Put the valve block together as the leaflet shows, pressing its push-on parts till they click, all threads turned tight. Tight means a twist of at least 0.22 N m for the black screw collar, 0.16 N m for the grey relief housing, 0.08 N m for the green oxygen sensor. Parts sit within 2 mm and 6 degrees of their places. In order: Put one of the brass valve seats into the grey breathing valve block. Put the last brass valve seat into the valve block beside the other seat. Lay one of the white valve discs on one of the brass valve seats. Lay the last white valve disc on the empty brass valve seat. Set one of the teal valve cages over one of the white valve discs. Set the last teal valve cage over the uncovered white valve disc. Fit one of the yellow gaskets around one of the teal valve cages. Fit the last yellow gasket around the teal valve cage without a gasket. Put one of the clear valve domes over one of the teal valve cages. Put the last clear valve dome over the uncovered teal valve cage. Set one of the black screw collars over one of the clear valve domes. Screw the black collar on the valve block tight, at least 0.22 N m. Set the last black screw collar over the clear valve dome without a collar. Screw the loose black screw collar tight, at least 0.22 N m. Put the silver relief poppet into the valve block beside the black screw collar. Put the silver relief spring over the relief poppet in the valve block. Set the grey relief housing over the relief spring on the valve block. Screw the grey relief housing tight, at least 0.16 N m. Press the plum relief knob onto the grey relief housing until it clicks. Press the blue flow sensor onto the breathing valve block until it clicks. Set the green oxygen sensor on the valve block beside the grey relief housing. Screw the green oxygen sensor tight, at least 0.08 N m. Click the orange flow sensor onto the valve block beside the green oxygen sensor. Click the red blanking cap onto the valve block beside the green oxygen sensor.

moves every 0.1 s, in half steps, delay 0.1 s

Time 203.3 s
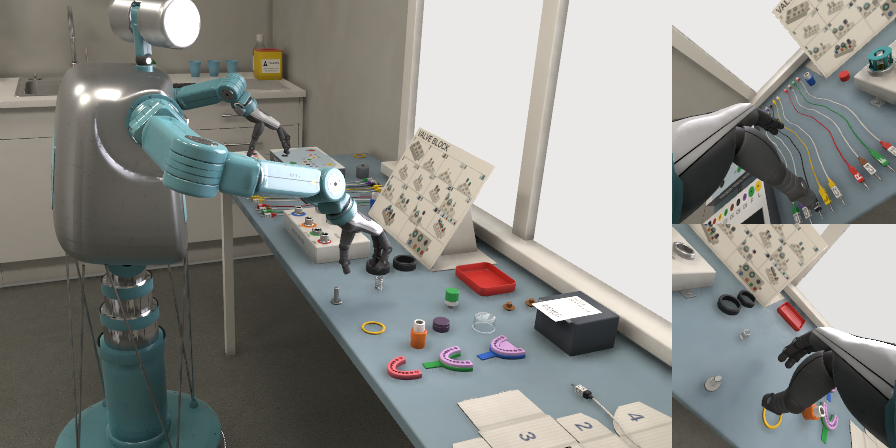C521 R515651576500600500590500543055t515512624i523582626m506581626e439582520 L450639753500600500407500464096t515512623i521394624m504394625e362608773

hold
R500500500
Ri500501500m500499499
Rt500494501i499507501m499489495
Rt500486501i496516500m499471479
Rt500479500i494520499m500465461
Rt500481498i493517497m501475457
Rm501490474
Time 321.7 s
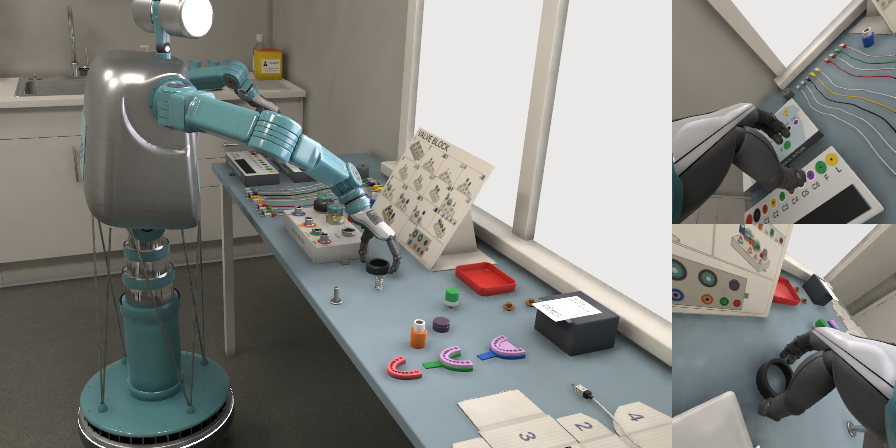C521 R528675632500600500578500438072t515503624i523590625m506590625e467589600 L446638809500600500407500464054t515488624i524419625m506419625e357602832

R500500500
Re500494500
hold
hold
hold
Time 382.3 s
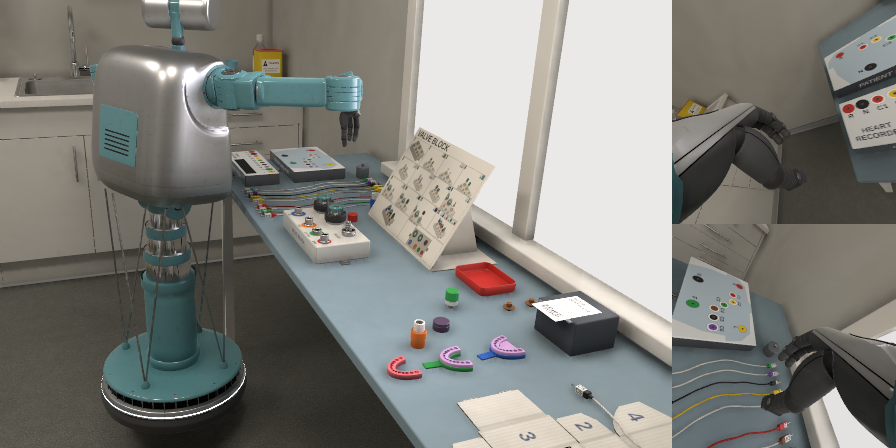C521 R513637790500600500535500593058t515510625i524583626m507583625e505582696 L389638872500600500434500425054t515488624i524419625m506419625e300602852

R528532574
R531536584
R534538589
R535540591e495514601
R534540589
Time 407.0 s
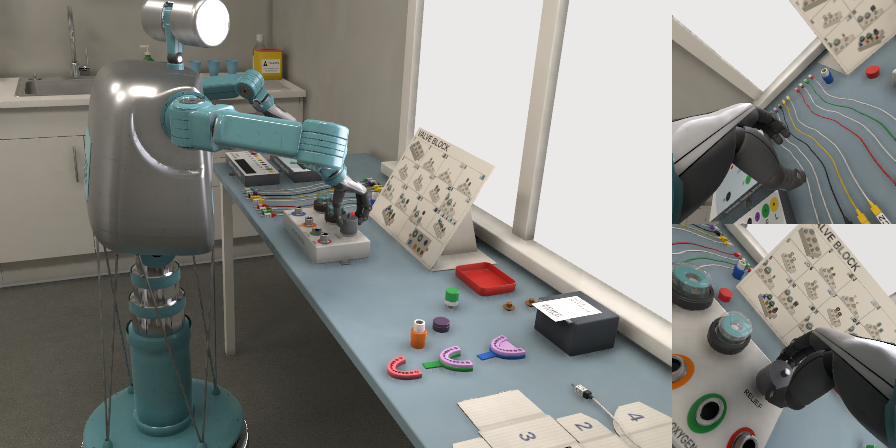C521 R510657659500600501595500532037t515521624i524573625m505572625e494588582 L462638768500600500407500464054t515488624i524419625m506419625e374602792

R498500501497614499500
R498500501497614499500e516518606
R497500502498614501500e510490604
R497500502498612501500e505460603
R498498501496584500500e500460578
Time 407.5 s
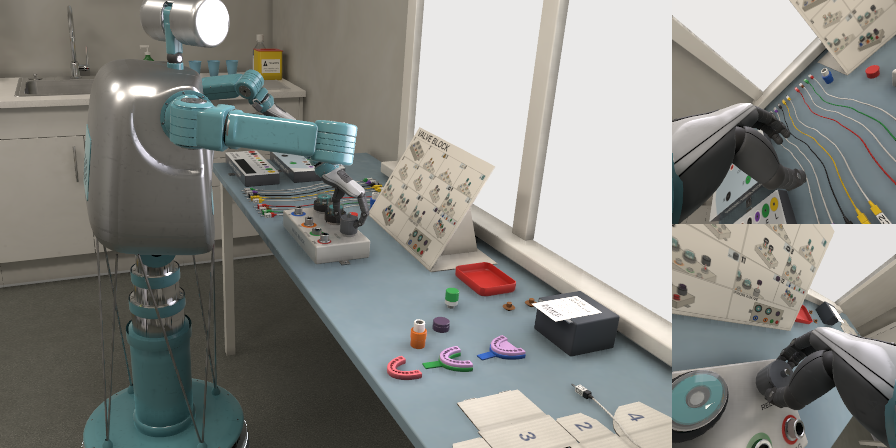C521 R510657659500600501577501437037t515521624i524573625m505572625e498588608 L462638768500600500407500464054t515488624i524419625m506419625e374602792

R498498501497542499500
hold
hold
R499498503498500501500
hold
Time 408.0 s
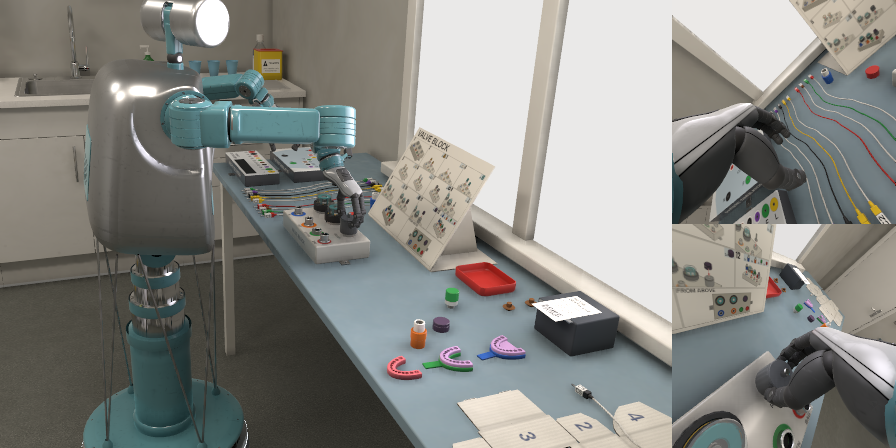C521 R510657659500600500557500418037t516520624i524573625m505572625e498586612 L462638768500600500407500464054t515488624i524419625m506419625e374602792

hold
R498498501500496500500t502517496i498491498m501492498
R498498501500494500500t500505499i499497499m500498499
R500498500500492500500t500499500i500501500m500501500
R501500502500492500500t499499500
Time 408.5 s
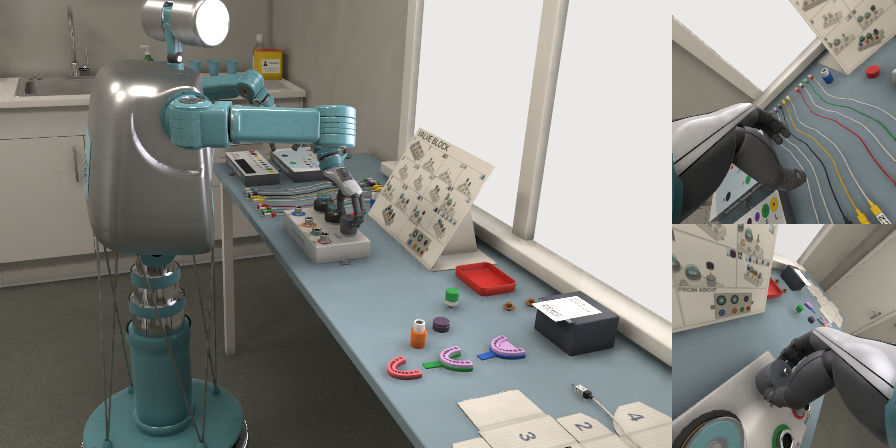C521 R510657659500600500559500419039t516520624i524574625m506573625e498585612 L462638768500600500407500464054t515488624i524419625m506419625e373602792

R500500500500488500500t499498500i500501500m500501500
R500500500500478500500t500498500i500502500m500502500
R500500500500446500500t499494500i500506500m500506500e501480474
R502500499500412500500i500506500m500507500
R502500499500394500500t499497500i500503500m501505500e497468426
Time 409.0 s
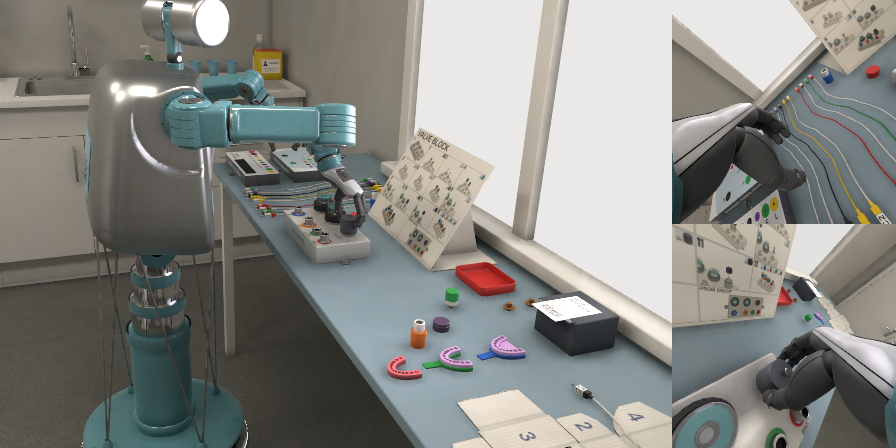C521 R510657659500600500580500440048t516515625i524579625m506577625e498582606 L462639769500600500407500464054t515488624i524419625m506419625e374602792

R502500499500390500500
R500498500500392500500m501500500e486474409
R500500500500392500500
R500500500501390502500
R501500497501392502500e470498414
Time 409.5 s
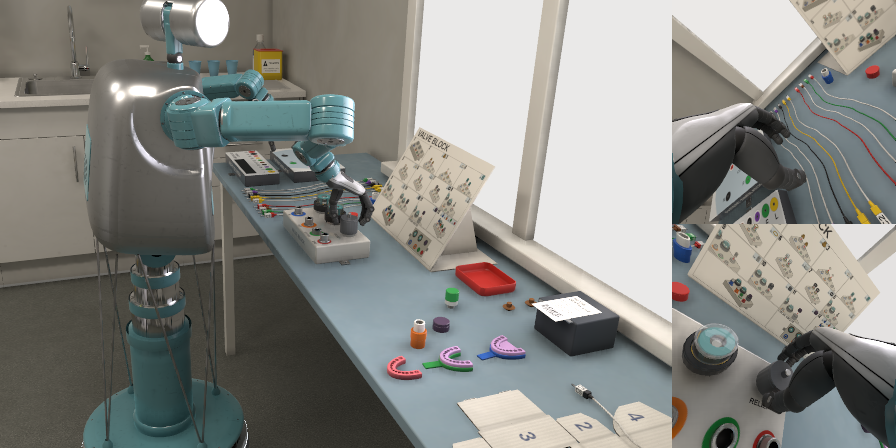C521 R510657659500600499594500533053t515513625i524580625m507581625e494576583 L461638769500600500407500464054t515488624i524419625m506419625e373602792

R502500499501398502500
R503500501501402502500
R504498503503422501500e495444512
R504498503504450500500
R502498499502466499500
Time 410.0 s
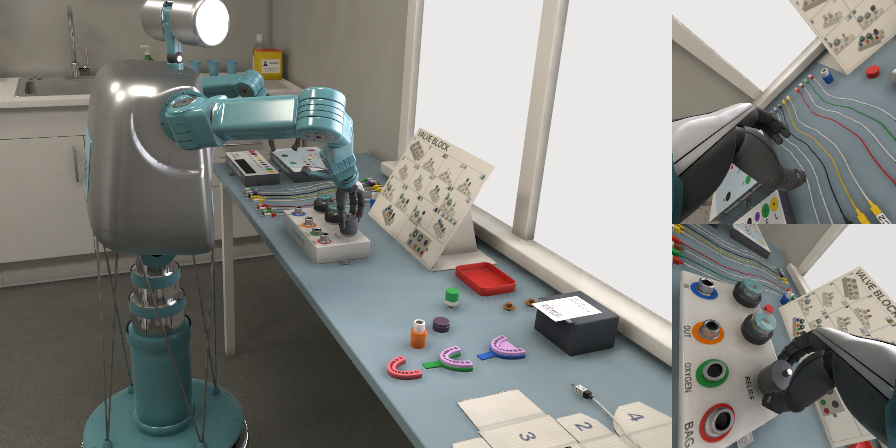C521 R510657659500600500540500592053t515513625i524580625m507581625e491567578 L462638769500600500407500464054t515488624i524419625m506419625e373601792

R502500499500470500500e501470527
R504498503499472498500
R501502502500470500500
R500498500500470500500
R497502499500460500500e501576465
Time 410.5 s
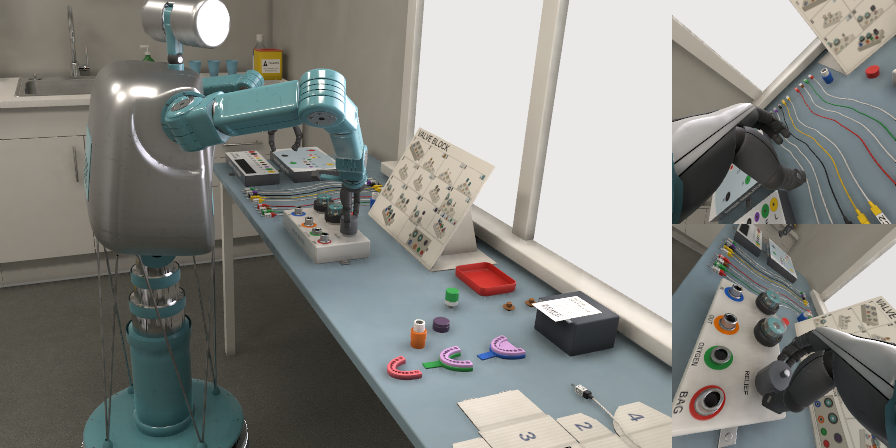C521 R511657659500600500515500599053t515513625i524580625m507581625e491569578 L462638768500600500407500464054t515488624i524419625m506419625e374602792

R499500503500442500500e502592476
R500500500500428500500e506590499
R501500497500414500500
R498500501500402500500
R499500503500392500500
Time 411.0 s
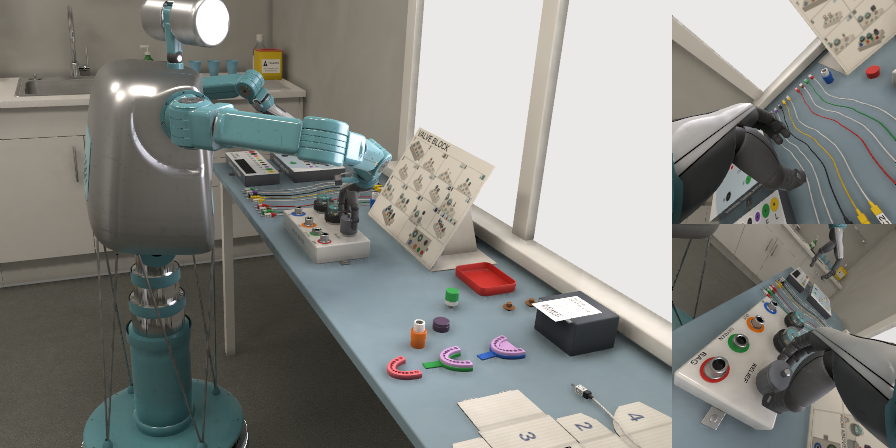C521 R511657659500600500456500590053t515513625i524580625m507581625e494588581 L461638768500600500407500464054t515488624i524419625m506419625e373602792

R499500503500390500500e525516598
R498500501500390500500
R498500501499390498500e513500605
R500500500499388498500e505492603
R502498499498388497500
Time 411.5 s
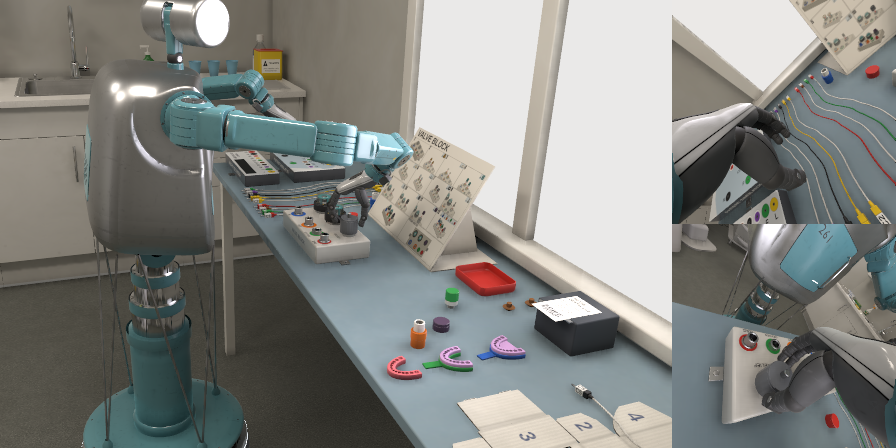C521 R510657659499600501401499514053t515513625i524580625m507581625e498590606 L462638768500600500407500464054t515488624i524419625m506419625e374602792

R500498500498390497500e495486581
R500500500498390497500
R502500499499418498500
R502500499499460498500
hold
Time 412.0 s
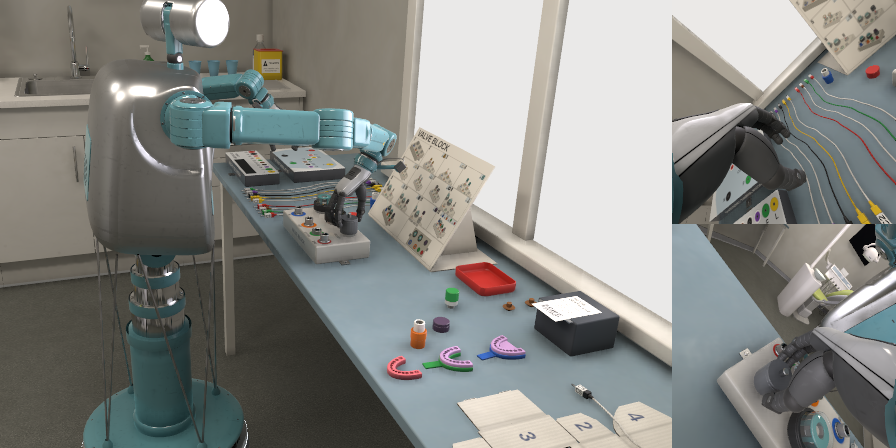C521 R510657659499600500424499435053t515513625i524580625m507581625e497588620 L461638769500600500407500464054t515488624i524419625m506419625e374602792

hold
R500500500500500500500
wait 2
Rt500503500i500497500m500496500
Rt500505500i500495500m500495500
Rt500505500i500495500m500495500
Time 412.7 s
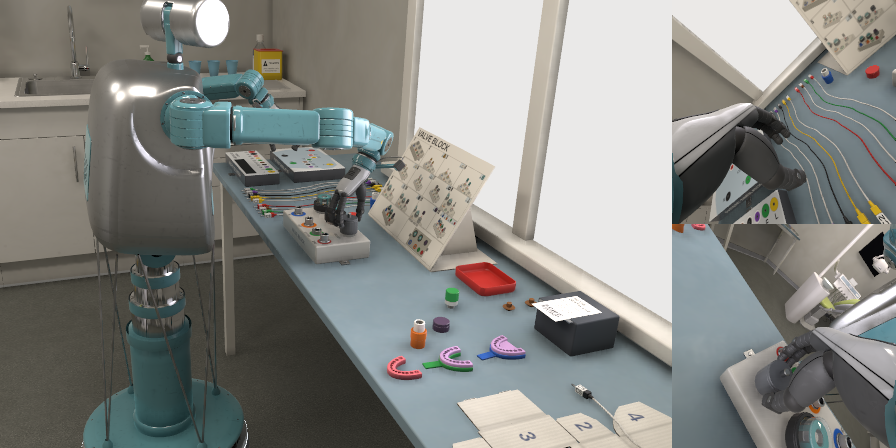C521 R510657659500600500426500433050t515514625i524579625m507579625e497588620 L461638768500600500407500464054t515488624i524419625m506419625e373602792

Rt500505500i500495500m500495500
Rt500504500i500495500m500495500
Rt500499500i500495500m500495500
Rt500505499i499498499m500498499
Rt501514497i499494499m500495498
Rt502524495i499491498m499491497
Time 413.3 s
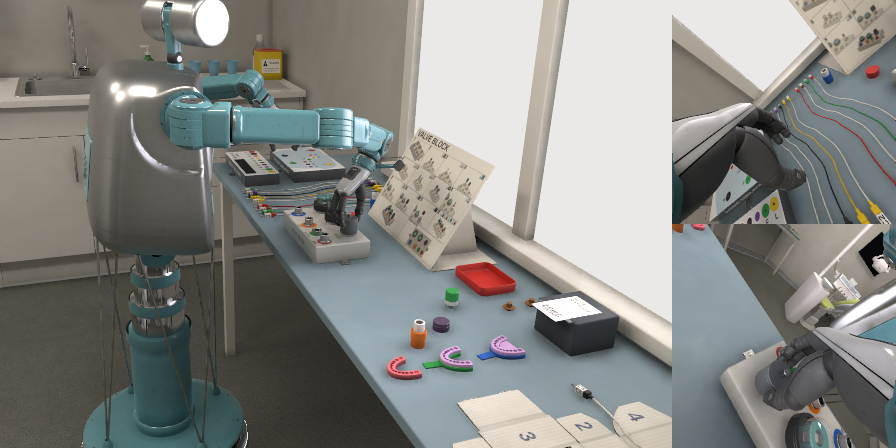C521 R510657659500600500426500433040t515518624i524574625m507573625e497588620 L461638768500600500407500464054t515488624i524419625m506419625e373602792

Rt502524494i499489498m499490497
R500500500500510500500t502524494i499487497m499488496
R500500500500550500500e503498485
R500500500500590500500
R502500499500608500500m500489497
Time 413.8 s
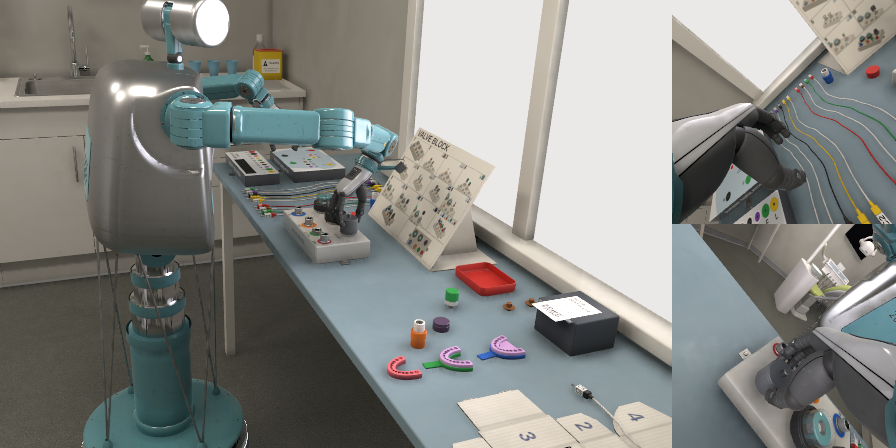C521 R510657659500600500408500461038t514520624i525573625m506572625e497589616 L462638769500600500407500464054t515488624i524419625m506419625e373602792

R502500499500612500500e505506419
R500500500500612500500
R500500500500612500500e494494396
R501500497503612501500
R501500497503612501500e479484393
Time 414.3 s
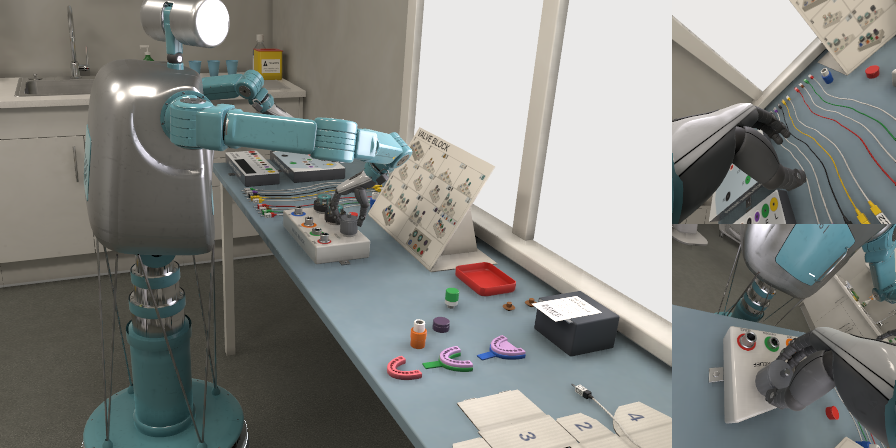C521 R511657659500600500418500557038t514520624i525573625m506572625e497589592 L462639768500600500407500464054t515488624i524419625m506419625e374602792

R499500498500612500500t505524494i498488498
R499500498500608500500
R499500498502592499500e479464445
R499500498502574499500
R497500499500566500500
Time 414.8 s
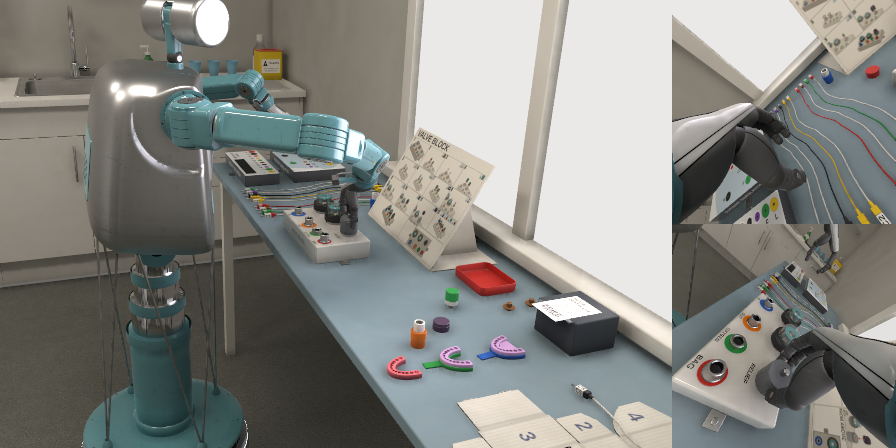C521 R511657659500600500490500600038t515520624i525573625m506572625e491581575 L462638768500600500407500464054t515488624i524419625m506419625e373602792

R497500499500560500500
R496500500500554500500e495476496
R496500500500552500500e494512481
R496500500500552500500e493538476
R496500500500558500500
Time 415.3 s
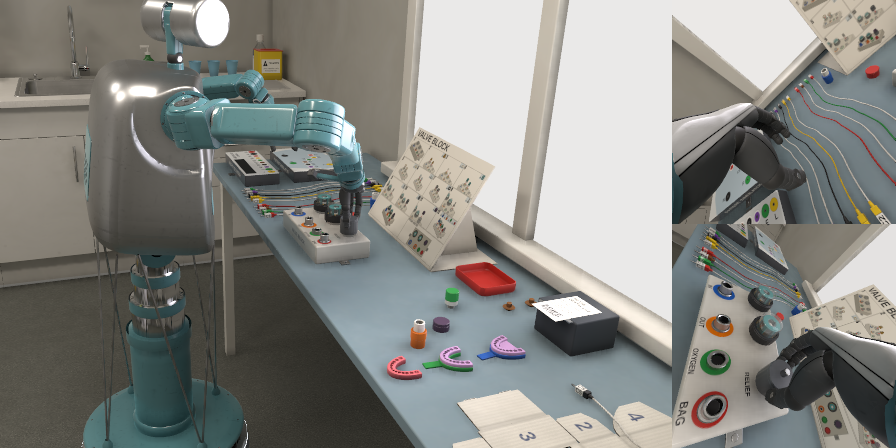C521 R511657659499600500540500592038t514520624i524573625m506572625e490579572 L462639768500600500407500464054t515488624i524419625m506419625e374602792

R496500500499574498500
R496500500499588498500
R497500502500600500500i498487497
R497500502500608500500e530524575
R497500502499612498500
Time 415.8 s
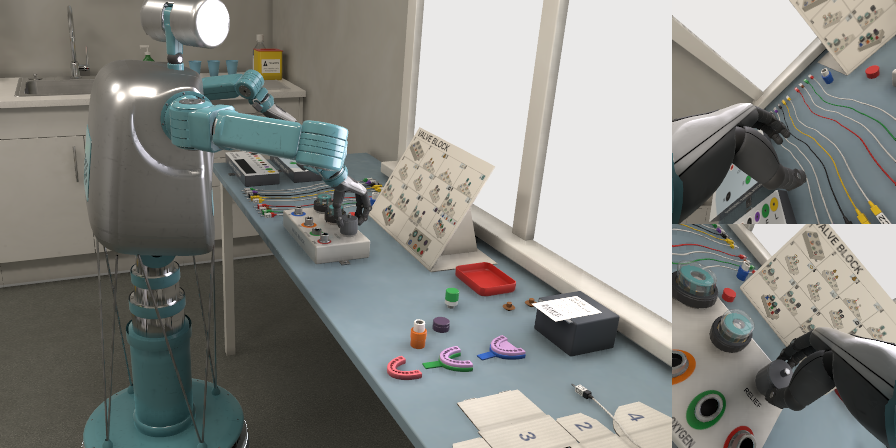C521 R510657659499600501593500536038t514520624i524573625m506572625e493588579 L462638768500600500407500464054t515488624i524419625m506419625e374602792

R497500502499614498500
R497500504499614498500e519528604
R497500504498612501500e514506607
R497500504498612501500e509476605
R499500503498608501500e504458597
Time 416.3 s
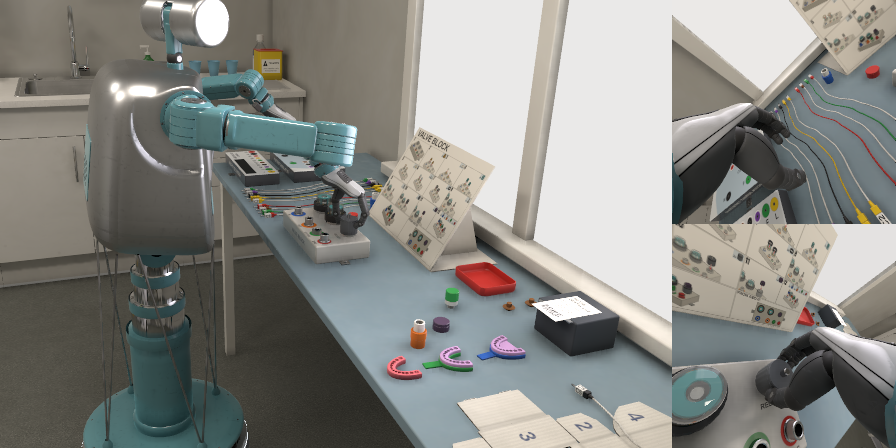C521 R510657659500600501580501440038t515520624i524573625m506572625e498590604 L461638768500600500407500464054t515488624i524419625m506419625e374602792

R499498503497572499500e499466564
R499498503497530499500
hold
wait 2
R501498502500498500500t502513498i499492499m500494499
R501498502500494500500t500501500i500499500m500499500
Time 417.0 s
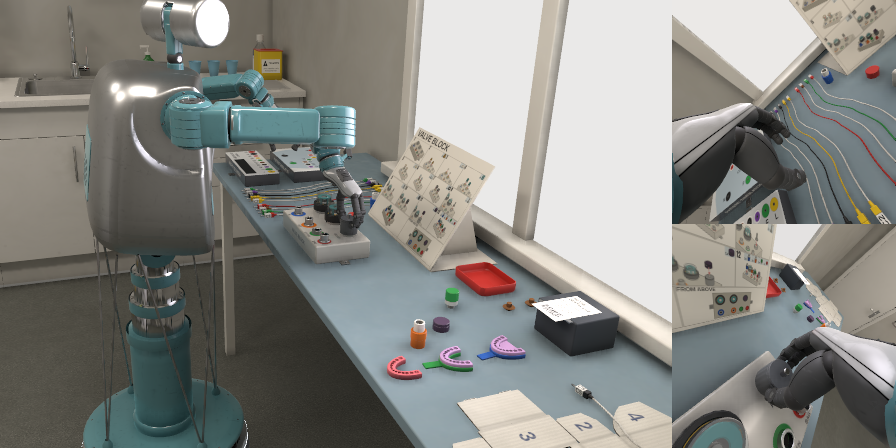C521 R510657659500600499557499418038t515520624i524573625m506572625e498586613 L462638768500600500407500464054t515488624i524419625m506419625e374602792

R501498502500492500500t500499500i500501500m500501500
R501500502500492500500t500499500i500501500m500501500
R501500502500488500500t500498500i500502500m500502500
R500500500500476500500t500498500i500502500m500502500
R500500500500444500500t500494500i500506500m500507500
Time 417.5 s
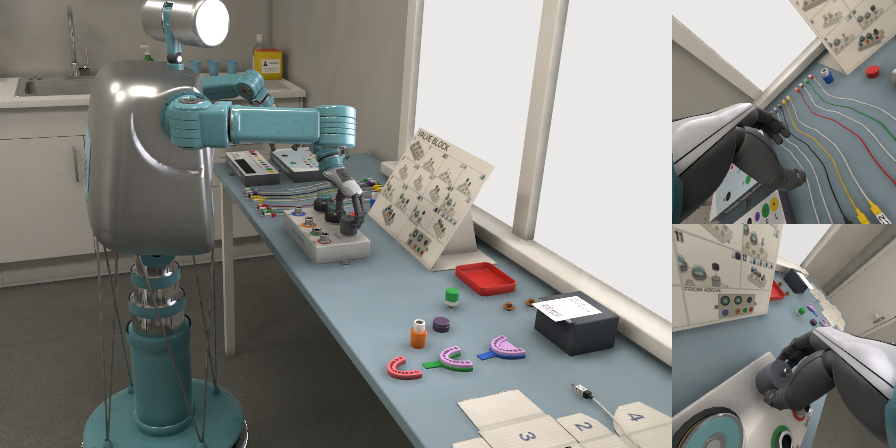C521 R510657659501600500564499423043t515517624i524576626m506575626e498585611 L461638768500600500407500464054t515488624i524419625m506419625e373602792

R502500499500412500500t500496500e501470444
R501500497501394502500i500503500m501504500
R499500498501392502500e492470415
R500500500500392500500
R500498500500392500500t501500500e479478406
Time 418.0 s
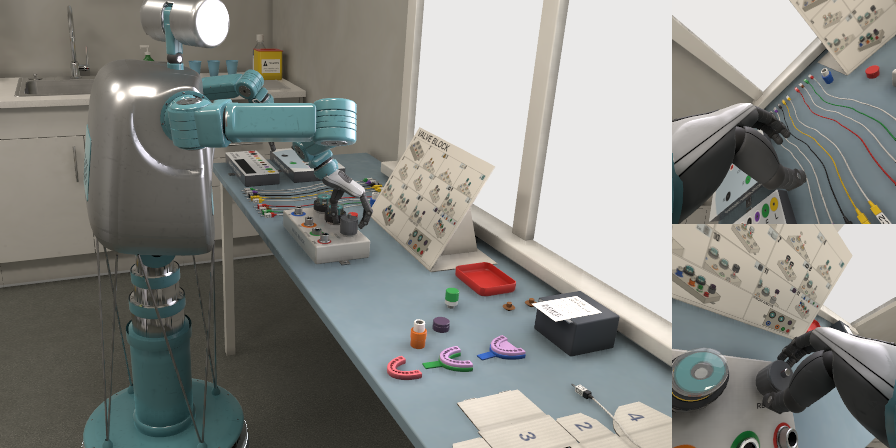C521 R510657659500600500600500494053t514513624i524581626m506581626e497578592 L462638768500600500407500464054t515488624i524419625m506419625e373602792

R500500500500390500500
R502500499500392500500e471496411
R502500499501396502500
R502502499501400502500e485458477
R504498503503422501500
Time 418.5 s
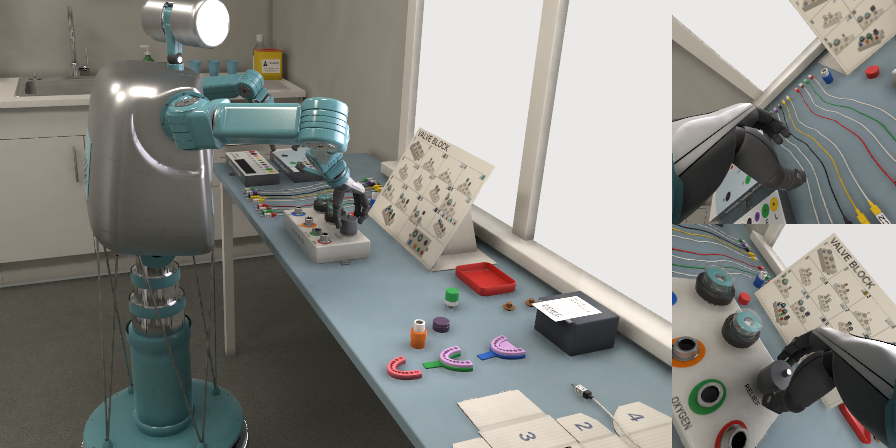C521 R510657659500600499562501579053t515513624i524581626m507581626e491573576 L461638768500600500407500464054t515488624i524419625m506419625e374602792

R505496504503450501500
R503498501500468500500e502454536
R502500499500472500500e502472529
R502500499500472500500
R502500503500472500500
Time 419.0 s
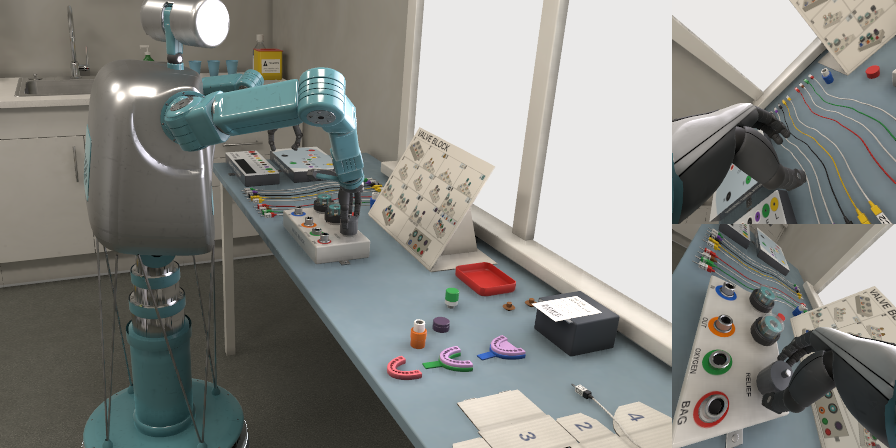C521 R510657659500600500525500597053t515513624i524581626m507581626e491563582 L461638769500600500407500464054t515488624i524419625m506419625e373602792

R499500503500470500500
R500500500500462500500e500578459
R500500500500446500500e501592469
R500502500500430500500e504590491
R500500500500416500500
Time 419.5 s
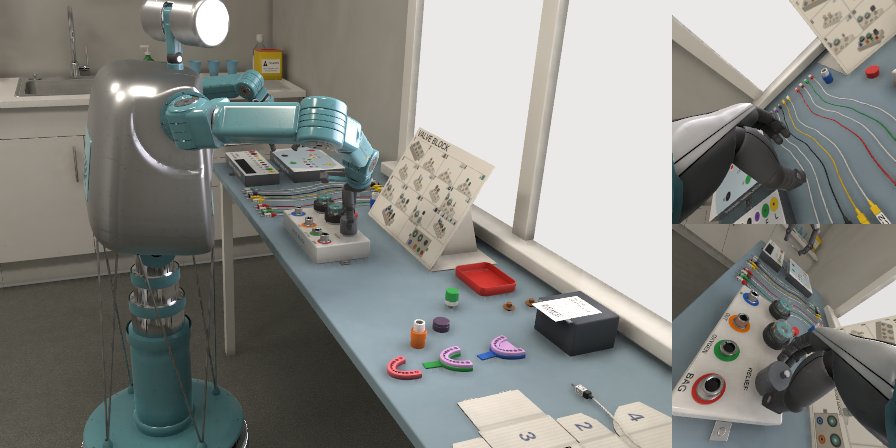C521 R510657659499600500488500599053t515513624i524581626m507581626e492583576 L461638768500600500407500464054t515488624i524419625m506419625e374602792

R500498500502402499500
R498500501502392499500
R499500503500390500500e524516596
R499500503500390500500
R498500501499390498500e514502607
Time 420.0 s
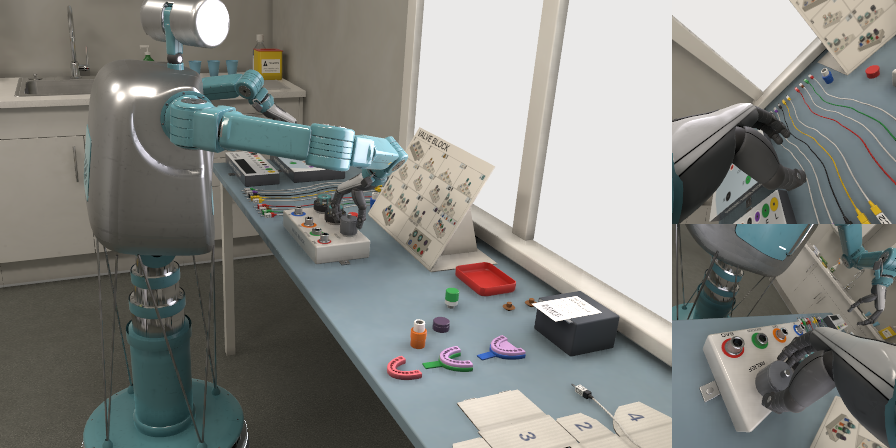C521 R510657659499600501415499553053t515513624i524581626m507581626e497591595 L462638768500600500407500464054t515488624i524419625m506419625e374602792

R497502499499388498500e506494604
R502500499498388497500
R502498499498390497500e495486581
R501500497498390497500
R502498499498414497500
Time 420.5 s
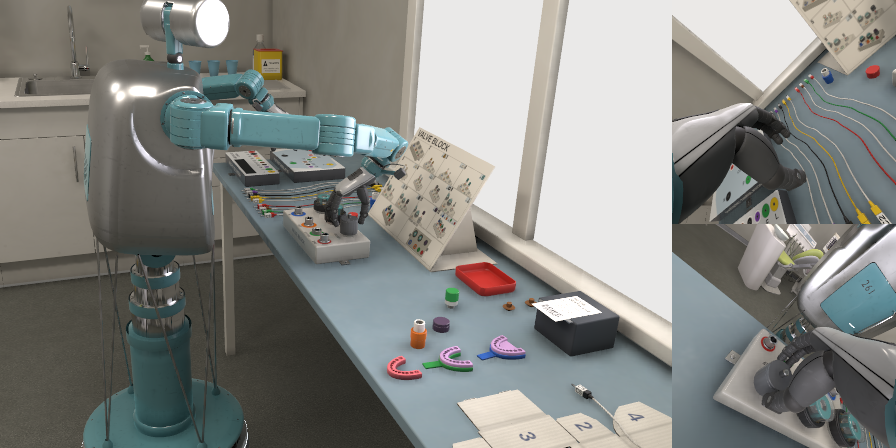C521 R510657659499600501409499458053t515513624i524581626m507581626e497589617 L461638768500600500407500464054t515488624i524419625m506419625e374602792

R503498501499456498500
R502500499
R500502500499498498500
R500502500
R500500500
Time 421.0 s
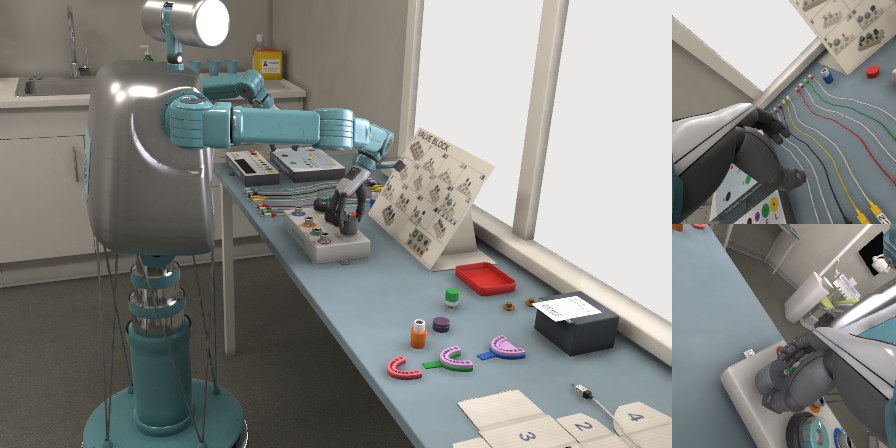C521 R510657659500600500426500433053t515513624i524581626m507581626e497589620 L462638768500600500407500464054t515488624i524419625m506419625e374602792

Rt500503500i499497500m500496500
Rt500505500i499495500m500494500
Rt500505500i500495500
Rt500504500i500494500m500494500
Rt500504500i500494500m500494500
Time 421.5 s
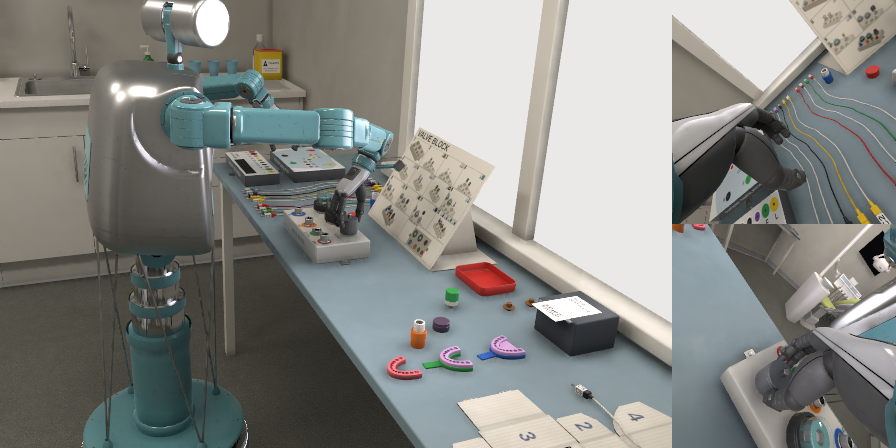C521 R510657659500600500426500433044t515517624i524576626m507575626e497589620 L461638768500600500407500464054t515488624i524419625m506419625e374602792

Rt499500500i500499500m500494500
Rt500504499i500497499m500497499
Rt501514497i499493498m500494497
Rt502523495i499488498m499490496
Rt502523495i499488498m499489496
R500500500500508500500t502524494i499487497m499488496e500494500
R500500500500544500500i498486497e502498487
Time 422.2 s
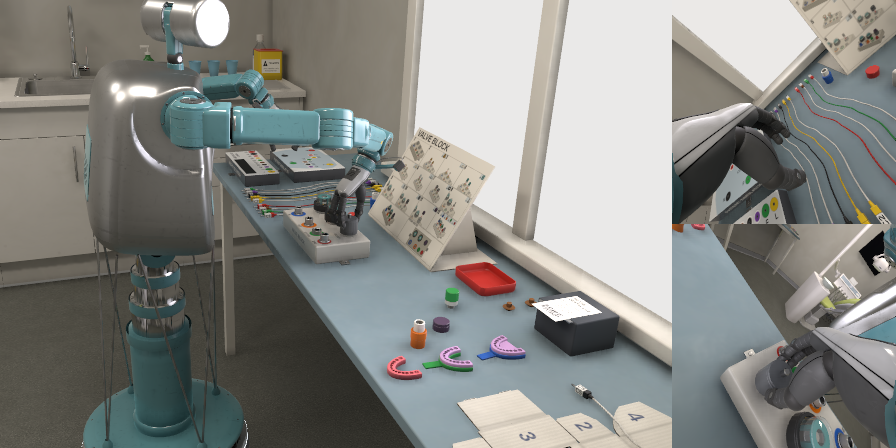C521 R510657659500600500425500434038t515520624i524573626m506572625e497588620 L461638768500600500407500464054t515488624i524419625m506419625e374602792

R500500500500586500500
R503500501501608502500
R502500499501612502500e506506421
R500500500500612500500
R500500500500612500500e495494397
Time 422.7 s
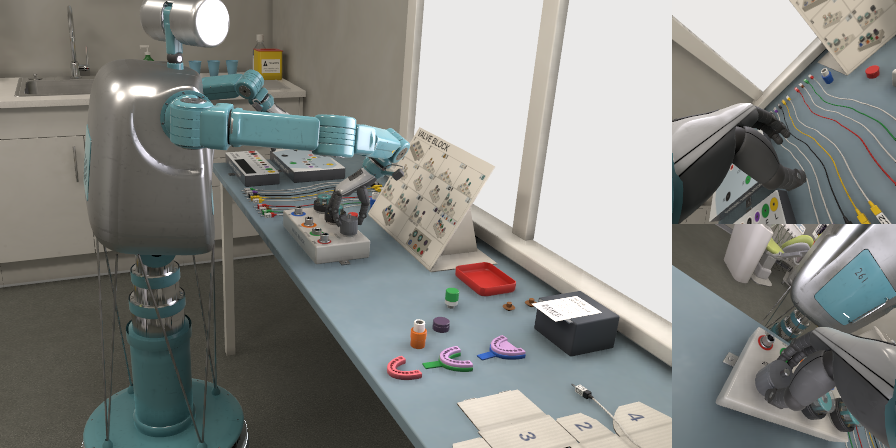C521 R510657659500600500400500508038t515520624i524573625m506572625e498590603 L462638768500600500407500464054t515488624i524419625m506419625e373602792

R502500499500612500500
R502500499500612500500e481486396
R502500499502612499500
R501500497502608499500e474468416
R499500498503592501500
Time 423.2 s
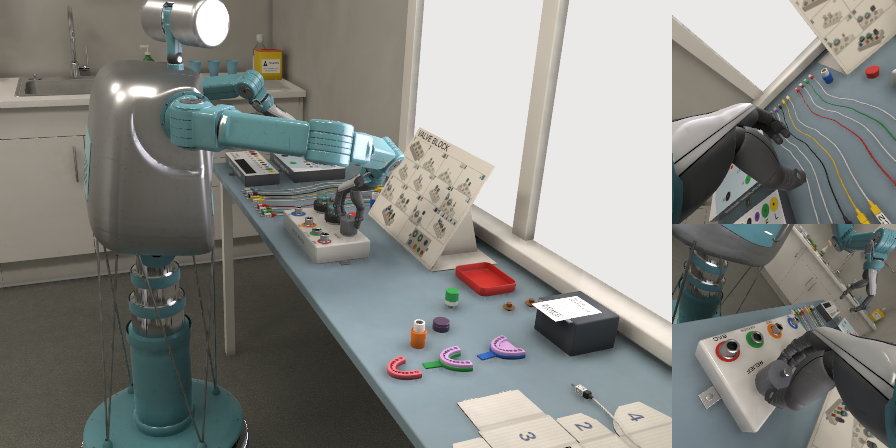C521 R511657659500600499453501588038t515520624i523573625m506572625e493585579 L461638768500600500407500464054t515488624i524419625m506419625e374602792

R499500498501574502500
R500500500500564500500
R499500498500560500500
R497500499500556500500e496466500
R497500499500552500500e495500491
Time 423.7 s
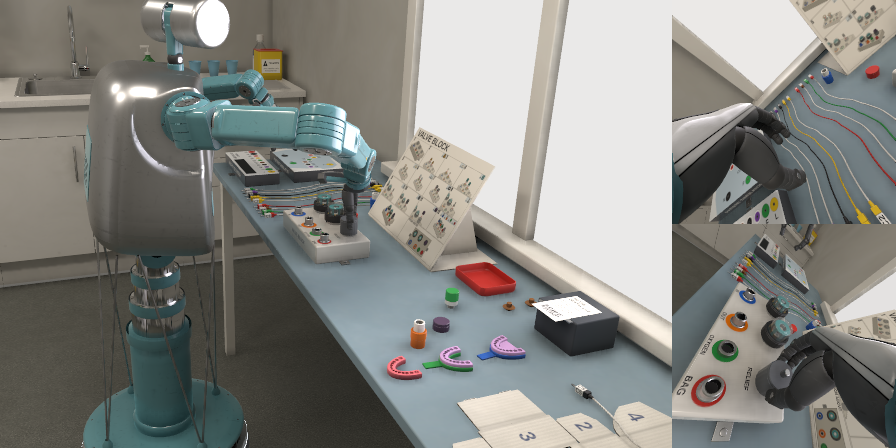C521 R511657659500600500515500599038t514520624i523573625m506572625e490575574 L461638769500600500407500464054t515488624i524419625m506419625e374602792

R497500499500552500500e494532481
R497500499500554500500
R497500499498568501500t506523494
R499500498498586501500
R499500498500600500500
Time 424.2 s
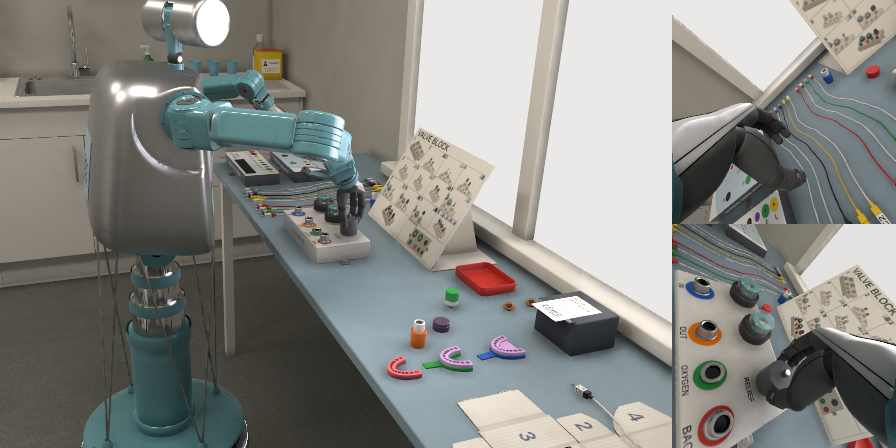C521 R511657659500600500563500578038t513520624i523573625m506572625e490584572 L462638768500600500407500464054t515488624i524419625m506419625e374602792

R498500501499608498500e528530567
R498500501499612498500
R498500501499614498500e529524601
R498500501500614500500
R497500502498614501500e516518606
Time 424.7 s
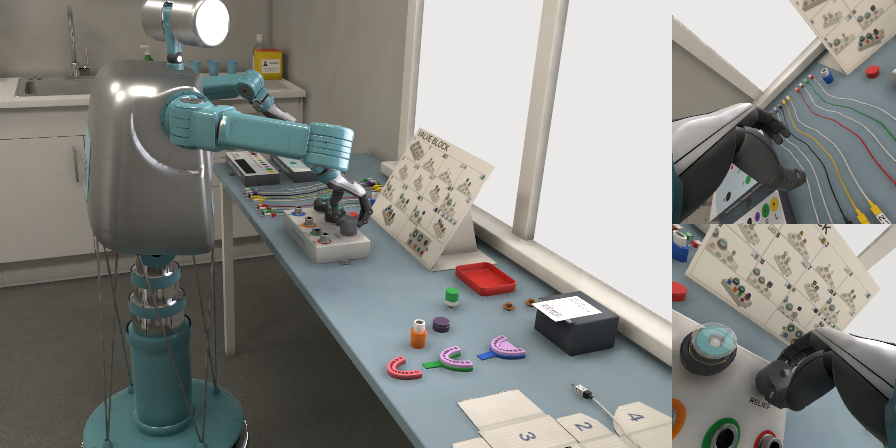C521 R510657659500600501600500492038t515520624i523573626m506572625e497591592 L462638768500600500407500464054t515488624i524419625m506419625e374602792

R497500502497614502500e511490606
R497500502497614502500e506462604
R497498502496586500500e500462578
R498498501497544499500t512523495
hold
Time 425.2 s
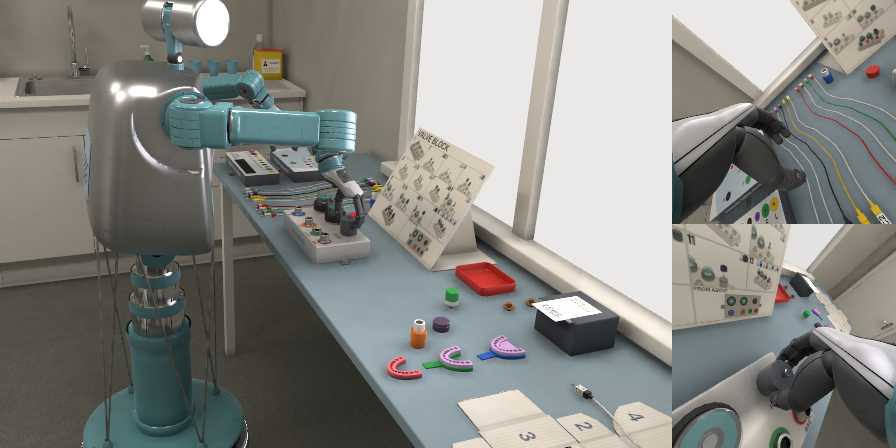C521 R510658659501600500559500420036t505522623i525572625m506573625e498586612 L462638769500600500407500464054t515488624i524419625m506419625e374602792

Rt519523495m500487496
hold
Rt514516497i497491498m500491497
R497498499499502503500t503505500i499497500m499497500
R498498501499498503500t499500500i500501500m499500500
R498498501498496501500t499499500i500501500m499501500
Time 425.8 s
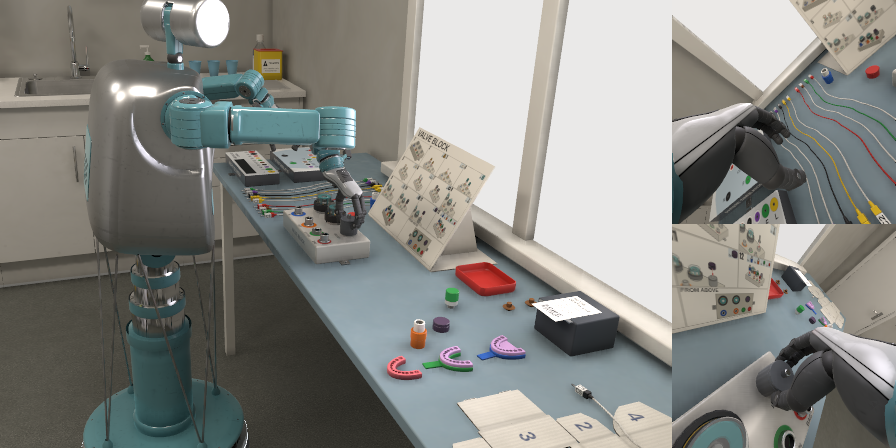C521 R510657659500600500559500419038t505521623i526573626m507573626e498586612 L462638768500600500407500464054t515488624i524419625m506419625e374602792

R498500501500496500500t500498500i500502500m500502500
R497500499500490500500t500497500i500502500m500502500
R497498499500476500500t503494500i499506499m500506499
R500492500500446500500t506494500i498507499m500506499e501476469
R502482499500418500500t508496501m500504500e500460447
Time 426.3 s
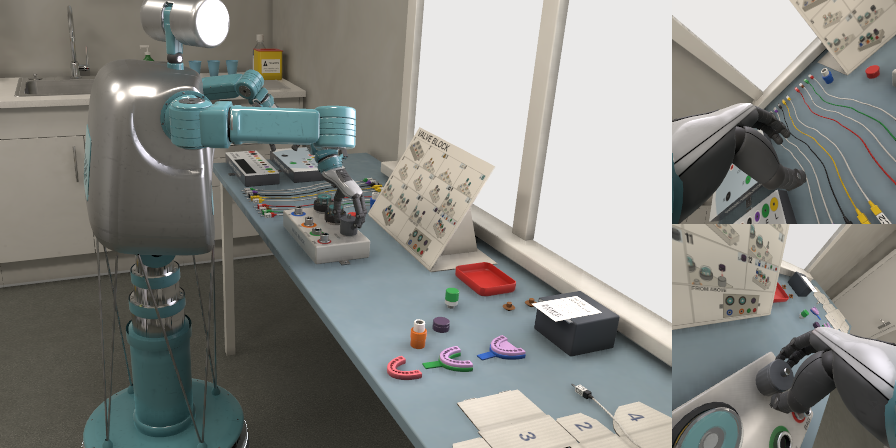C521 R510657659500600500570500429047t506516623i526578625m506578625e498584609 L462638768500600500407500464054t515488624i524419625m506419625e373602792

R500466500500404500500t507498501i499501500m500501500e496452424
R500456496500410500500e490454421
R506458483500444500500t503500500
R517470465
R530484439t501500500
